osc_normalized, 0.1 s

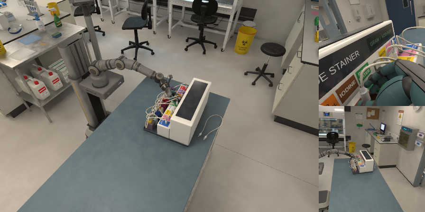R 796 39 1000, 85 24 -47, 27 -96 0, 22, tips 13 22 104, 20 56 105, 5 57 105. Base. Camera 1166 -906 1977, -34 60 -72, 88 48 -1

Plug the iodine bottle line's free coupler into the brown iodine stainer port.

[0.001, 0.002, 0.005, 0.009, -0.018, -0.007, 0.46, 0.000, 0.000, 0.000, 0.000, 0.000, 0.000, 0.000, 0.000, 0.000, 0.000, 0.000, 0.000]
